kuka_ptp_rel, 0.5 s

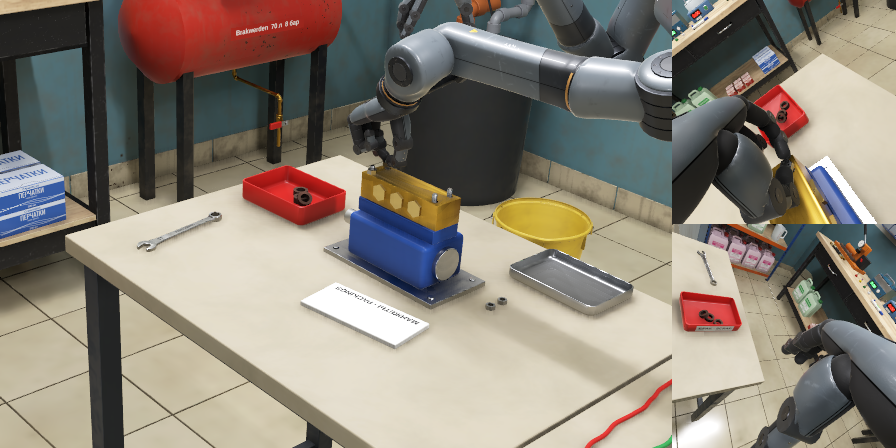R joints 9 10 -18 135 -2 -106 22, 480 -174 263, 0 0 -100, 100 0 0, 96, tips 17 -13 122, 29 106 123, 6 107 125, -18 107 121. L joints 36 59 -45 104 78 -55 -7, 568 164 147, -13 -5 -99, -63 77 4, 2, tips 18 -33 107, 25 -57 109, 6 -45 63, -14 -43 57. Torso joints 739. Base. Camera 634 1745 787, 0 -90 -43, -100 -3 5

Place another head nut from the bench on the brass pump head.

R: PTP_REL {A1 -0.07, A2 0.00, A3 -0.10, A4 0.18, A5 -0.10, A6 -0.07, A7 0.03}
L: PTP_REL {A1 10.00, A2 -9.14, A3 -0.45, A4 -18.28, A5 18.57, A6 -20.81, A7 -43.26}
L: GRIP(0.0)
L: SET_thumb({thumb_x -1.1, thumb_y 3.5, thumb_z 2.0})
L: SET_index({index_x 0.9, index_y -3.3, index_z 2.2})
